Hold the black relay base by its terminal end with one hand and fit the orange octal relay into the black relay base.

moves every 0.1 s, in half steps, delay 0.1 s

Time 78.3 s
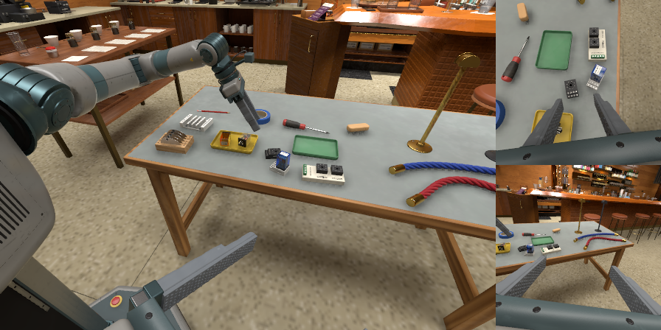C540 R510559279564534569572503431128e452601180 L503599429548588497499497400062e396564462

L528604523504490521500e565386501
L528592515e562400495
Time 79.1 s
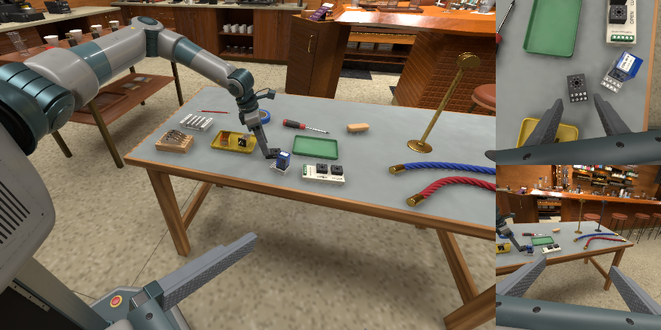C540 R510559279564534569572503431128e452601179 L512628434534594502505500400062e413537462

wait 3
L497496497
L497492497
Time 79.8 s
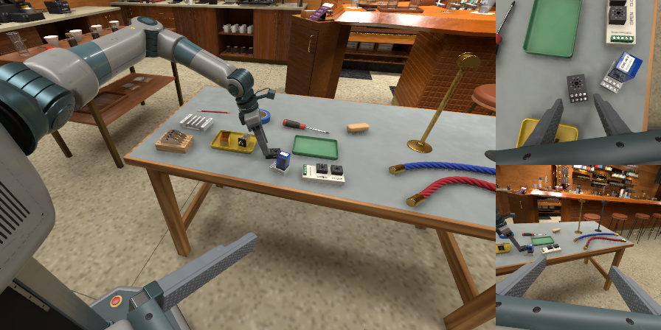C540 R510559279564534569572503431128e452601179 L512627434534594502505500400062e413537462

hold
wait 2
L503516500
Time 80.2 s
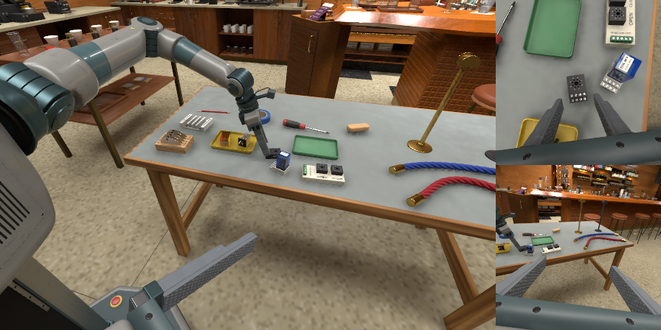C540 R510559279564534569572503431128e452601179 L512627434534594502505500400062e413537462

L510534499
L513542499
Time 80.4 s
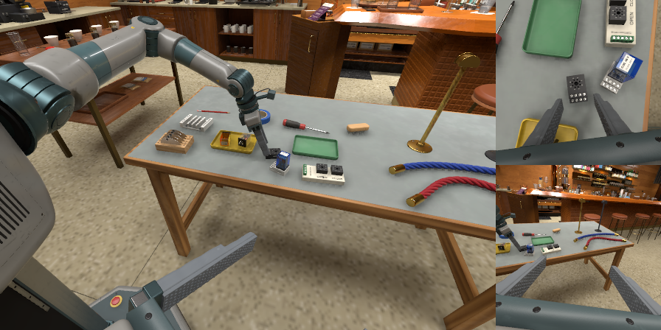C540 R510559279564533569572503431128e452601179 L512629434534594502505500400062e413537462

L510534499
L504520499500500500500
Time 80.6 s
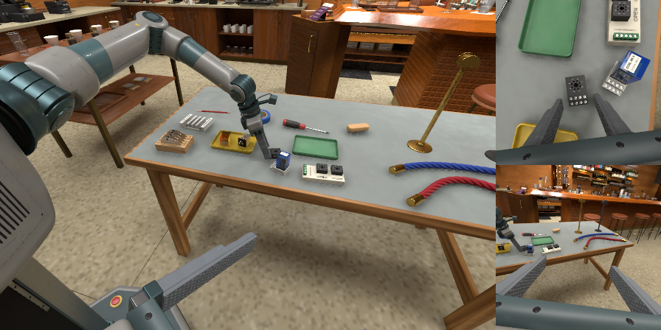C540 R510559279564534569572503431128e452601179 L514633434534594502505500400062e418534460

R496498499
hold
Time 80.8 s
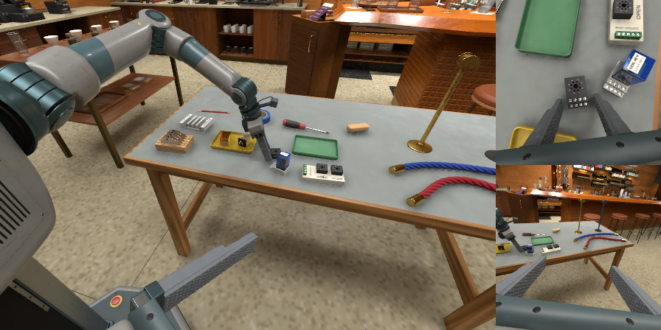C540 R510559279564534569572503431128e452601179 L514635434534594502505500400062e420533460

L496496499500500500485
hold
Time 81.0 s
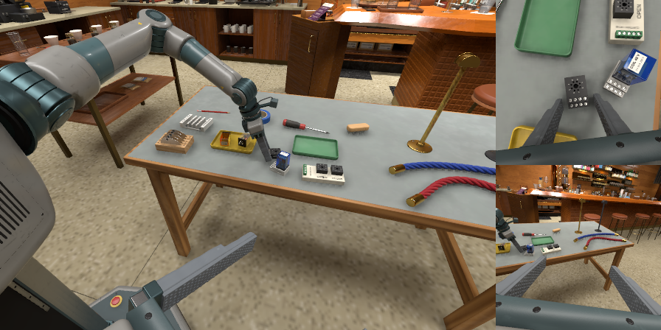C540 R510559279564533569572503431128e452601179 L514635434534594502505500400059e420533459

hold
L499498499
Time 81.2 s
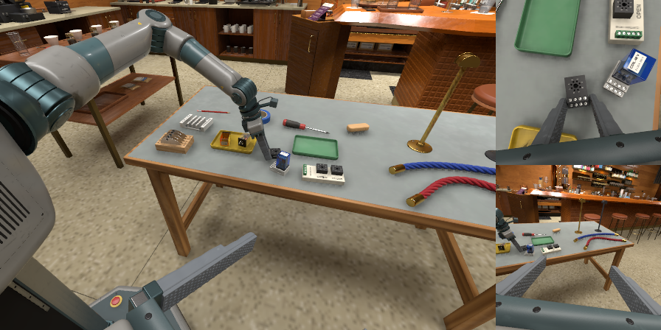C540 R510559279564533569572503431128e452601179 L514635434534594502505500400047e420533460

L499498499500500500460
L499498499500500500460
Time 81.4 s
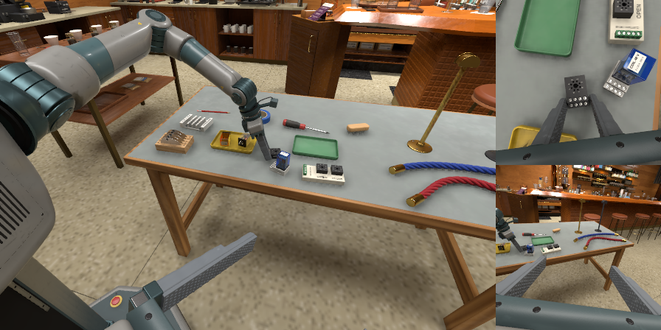C540 R510559279564533569572503431128e452601179 L514635434534594502505500400039e420533459

L499496499500500500490
L499496499501500499490
L499496499501500499490
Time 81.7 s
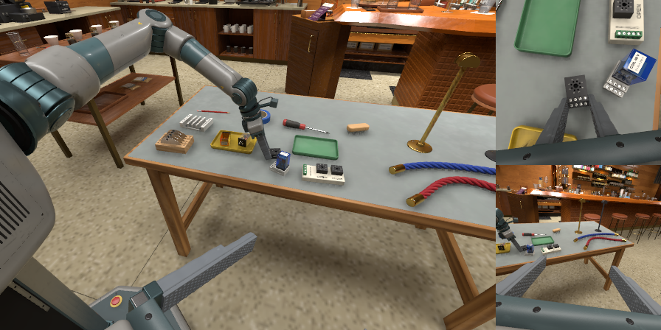C540 R510559279564534569572503431128e452601179 L514635434534594501505500400039e420533459

hold
L496496499500500500500
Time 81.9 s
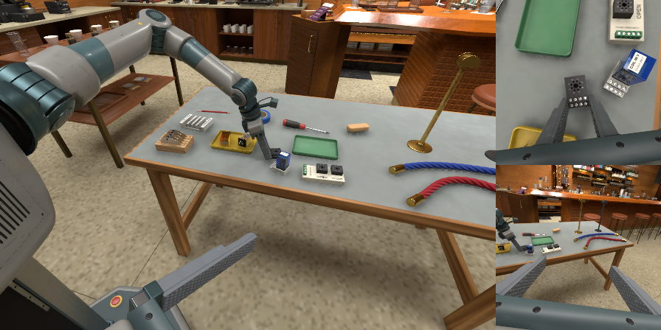C540 R510559279564534569572503431128e452601179 L514635434534594502505500400039e420533459

hold
hold
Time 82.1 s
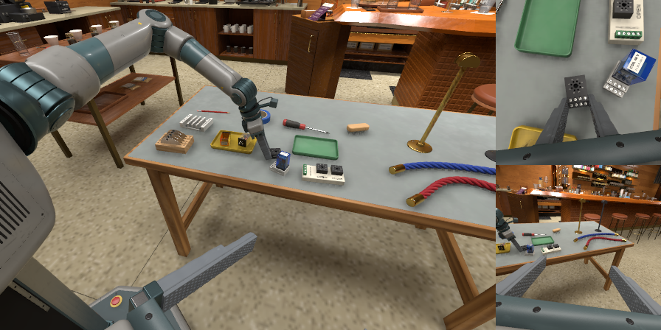C540 R510559279564534569572503431128e452601179 L514635434534594502505500400039e420533459

L499498499
hold
hold
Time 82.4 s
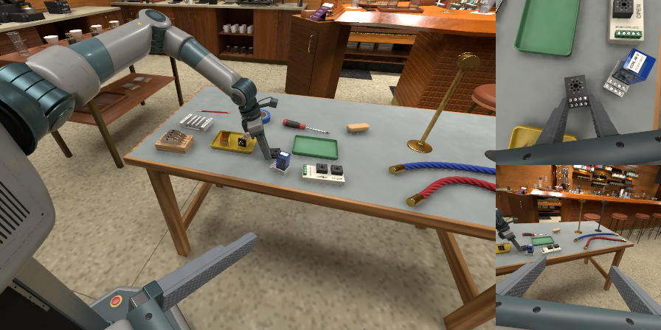C540 R510559279564534569572503431128e452601179 L514635434534594502505500400039e420533460

R495514524500496500460 L493482493500492500500
R495530552500492500460 L487468487500484500500
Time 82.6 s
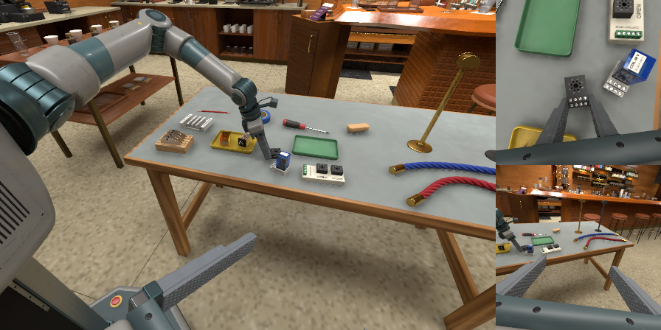C540 R510559279564533569572503431128e452601179 L514635434534594502505500400039e420533459

R490546582497486500460 L482466478500472500500
R484554599497484500470 L479472473500464500500
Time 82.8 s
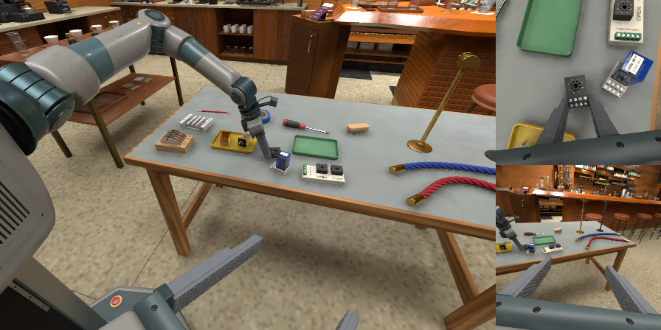C540 R510562282563534570574503432092e452603182 L513633433534594503509500400039e419533460

R477560606497482500500 L478480471500458500500
R471564608497482500500 L476484470500456500500
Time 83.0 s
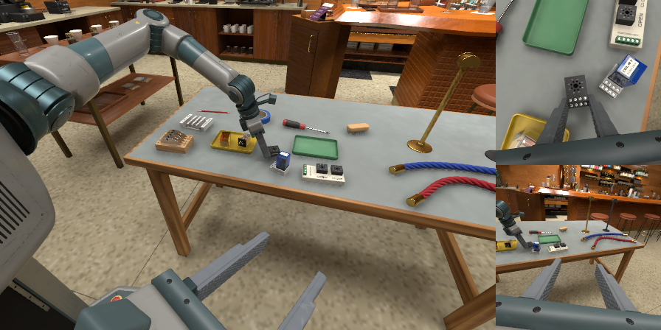C540 R509566291559534573577502436062e454606188 L512631431533594506519500402039e419532460

R467564607497480500500 L476488470500456500500
R466562608497480500500 L476488470500456500500
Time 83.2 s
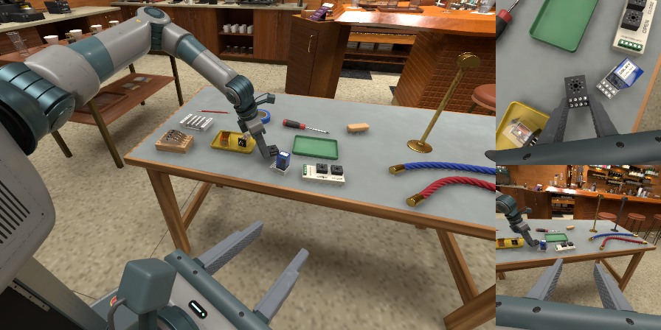C540 R508571298556535575579502439062e454611194 L511629429533594510529500404039e421530459

R469562608497482500500 L478490471500456500500
R471562608497482500500 L478492471500456500500
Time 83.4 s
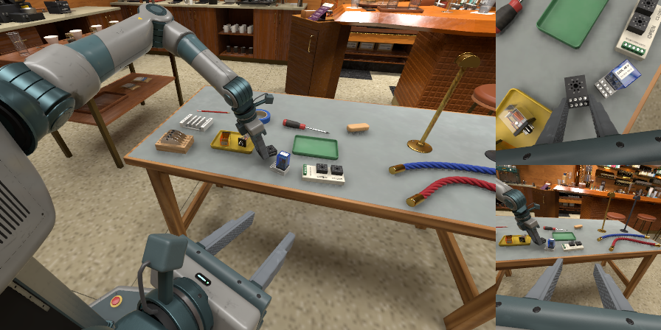C540 R504578310551536578584501445062e454615201 L508629426531594515545500411039e423528458

R473562610497482500500 L478496471500456500500
R474564608496480501500 L479496470500456500500
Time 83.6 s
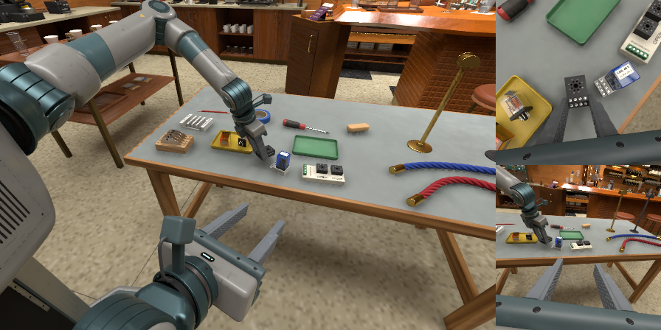C540 R503582318548537580586501449062e454618208 L507628424529594518554500416039e427526456

R474564608496480501500 L479498470500456500500
R473562607497482500500e500516564 L478500471500454500500
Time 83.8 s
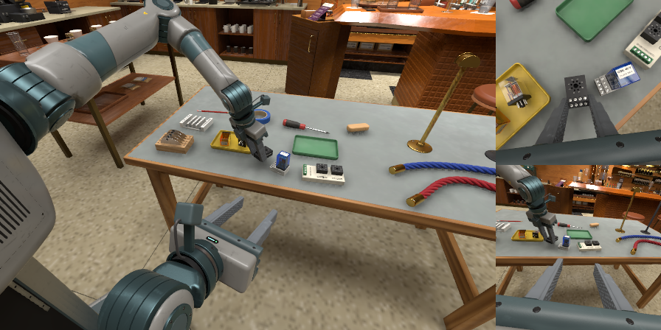C540 R500589330542538583589500455062e453621214 L505628421526594523567500426039e431524454

R473562607499482501500e499514565 L478502471499454501500
R474562608499482501500 L479504473499456501500
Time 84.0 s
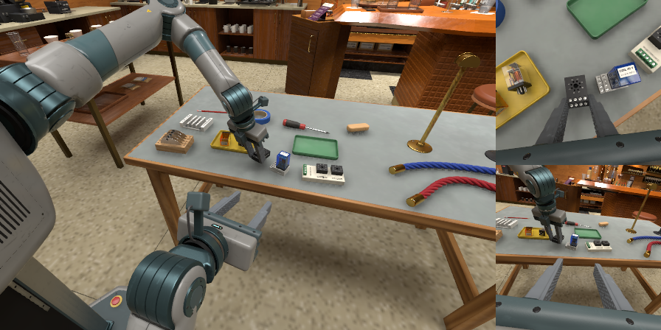C540 R498595340536539585592500460062e453622220 L503628418522594526577500436039e435522452

R477562609499482501500 L481506474500458500500e559472460
R478564607497482500500 L481508474500458500500
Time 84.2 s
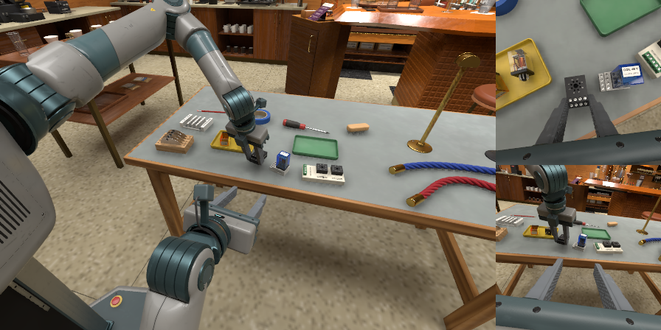C540 R496601350532540586594501465062e453623226 L501629416518594529585500447039e439521450

R480562606497484500500 L482508476500462500500
R483562606497484500500 L483508477500466500500
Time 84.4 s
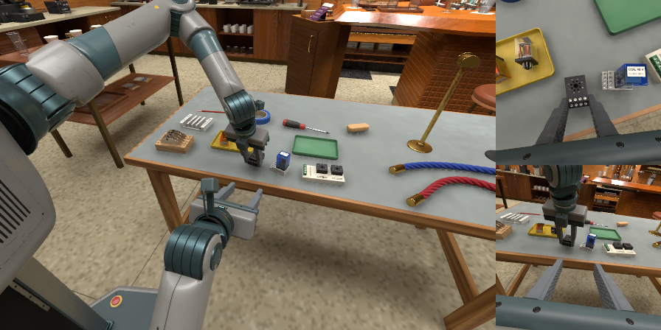C540 R494607360527540588596500471062e453624232 L500630414514594531591500459039e444518446

R486558606497486500500 L485510481500472500500
R491554603497488500500 L486512483500476500500
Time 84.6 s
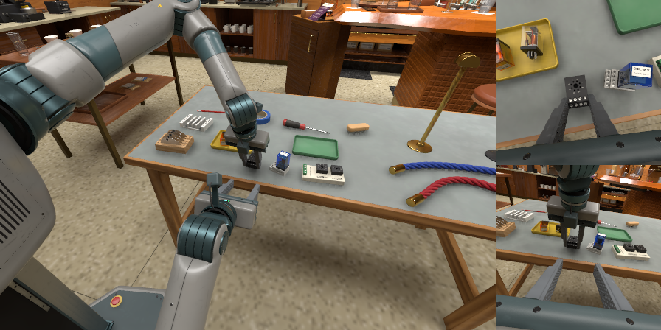C540 R492612369522541588597500475062e453624239 L498631412511594532595500469039e448517444

R498548593 L490514487500484500500
R507540582 L494514491e524492479
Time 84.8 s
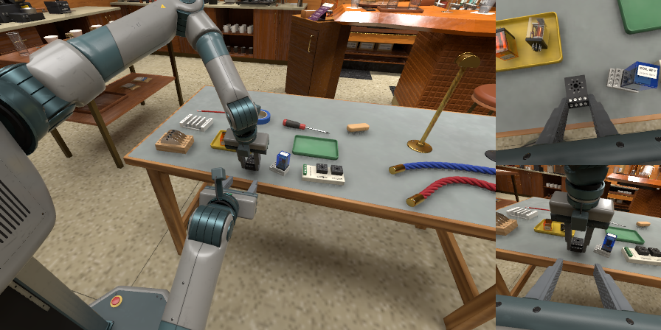C540 R492618379518542589598500480062e453624246 L497632411508594533597500476039e450518442

R512532567 L496512496500496500500e522488479
R510524554 L497508497e519486482
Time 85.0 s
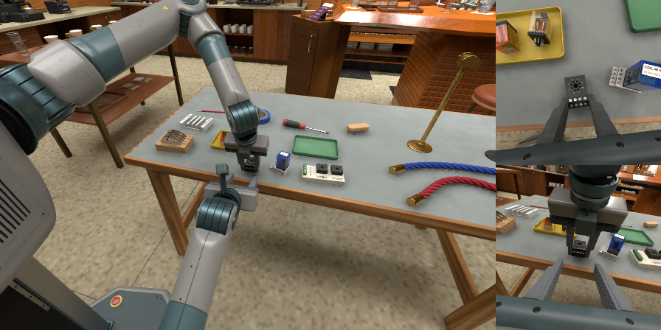C540 R492621385517542589598500481062e453623252 L497633410507594533598500480039e452518441

R507514533
hold
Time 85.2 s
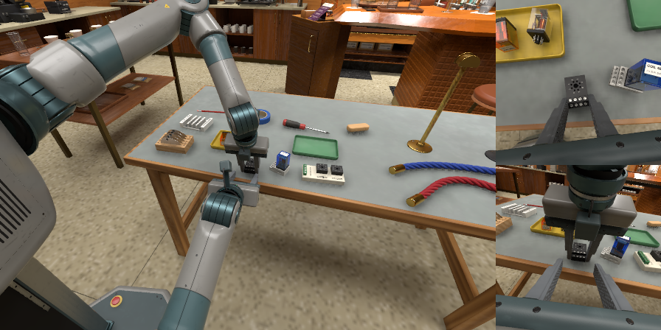C540 R493625392517542589598500481062e453622257 L497635410507594533598500481039e453516439

hold
hold
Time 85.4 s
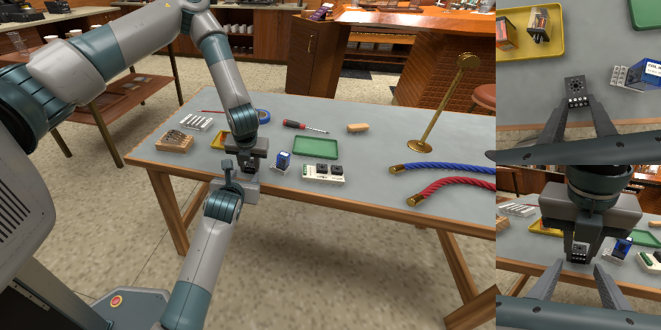C540 R493625395517542589598500481062e452622259 L497635410507594533598500481039e454516439

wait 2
R499496496
hold
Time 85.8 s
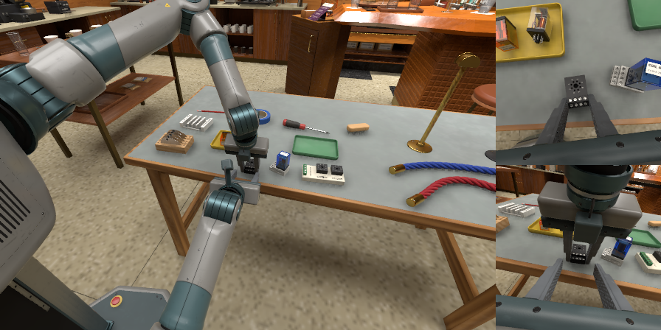C540 R494625395517542589598500481062e452622259 L497635410507594533598500481039e454516439

hold
R497496497
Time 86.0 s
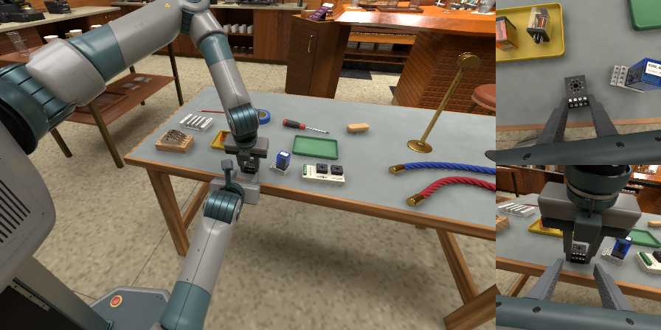C540 R494625394518542589598500481062e452622258 L497635410507594533598500481039e454516439

hold
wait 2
L497498497500500500522
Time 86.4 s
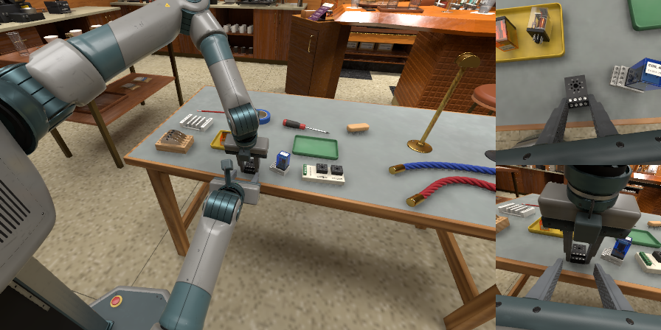C540 R493625394518542589598500481062e452622258 L497635410507594533598500481039e454516439

hold
hold
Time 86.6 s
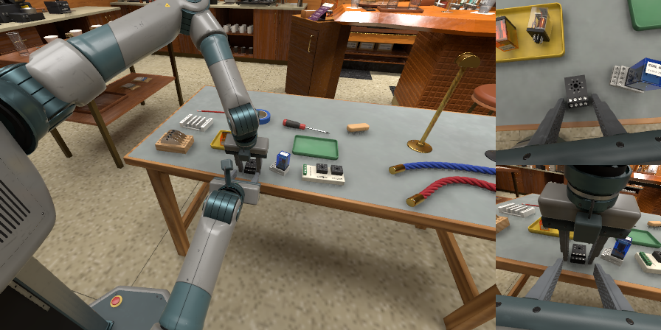C540 R493625394518542589598500481062e452622258 L497635410507594533598500481061e454516439

hold
L497482500
L497454500
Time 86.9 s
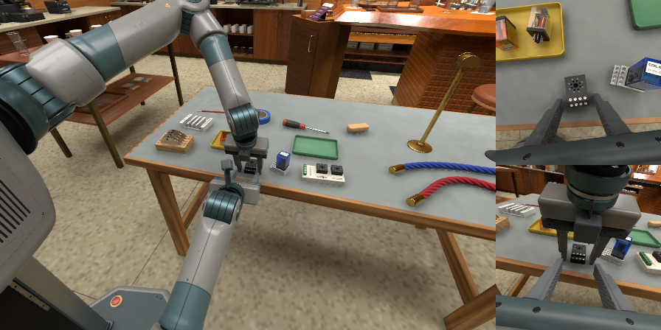C540 R493625394518542589598500481062e452622258 L497635410506594533598500481061e454516439

L489428511506500500500
L474410531514498497500
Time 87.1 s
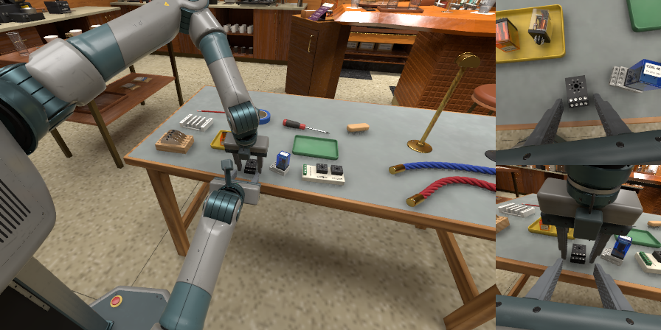C540 R494625394518542589598500481062e452622258 L497633410506594533598500481061e453514440

L452418554526496495500
L435436577535494494500
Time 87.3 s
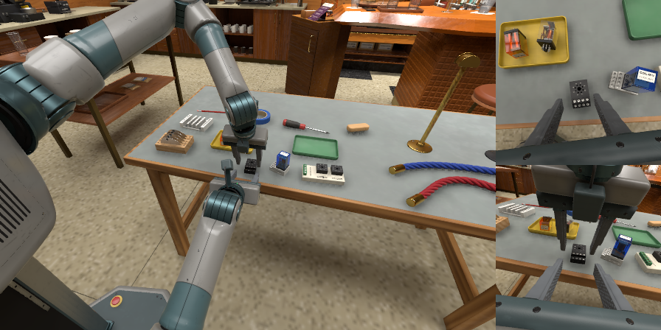C540 R493625394517542589598500481062e452622258 L496627411507594534598500481061e449511441

L425458592543492495489
L421468599545492495500
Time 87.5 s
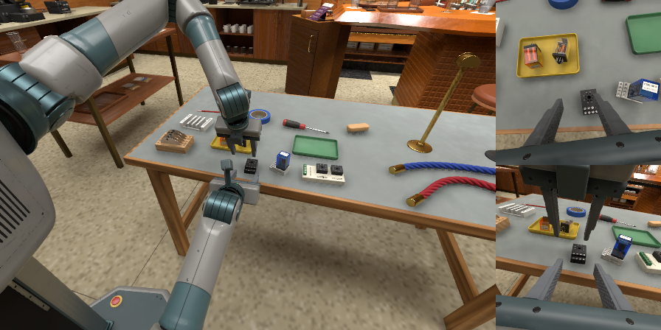C540 R493625394517542589598500481062e452622258 L490619418508589544598500482061e444508443

L428476601545492495500
L438484602544492494500
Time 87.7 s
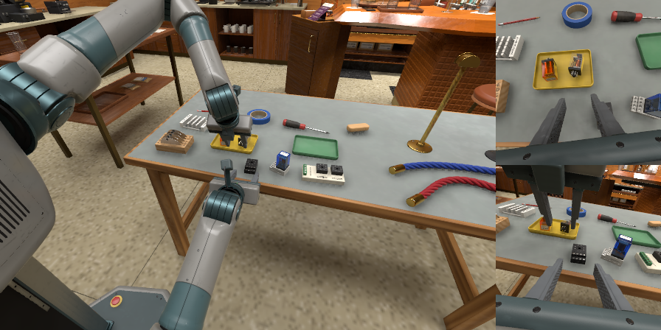C540 R493625394517542589598500481062e452622258 L483616427509583555599500484050e441508445

L450498593538494494500
L455518574530496496500
